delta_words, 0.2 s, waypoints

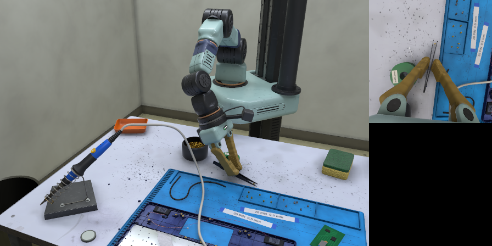R 114 458 684, 40 89 -22, -49 0 -87, 6. Camera 486, -1 44 90, 100 1 0

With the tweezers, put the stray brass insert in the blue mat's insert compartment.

R right 0 close 5
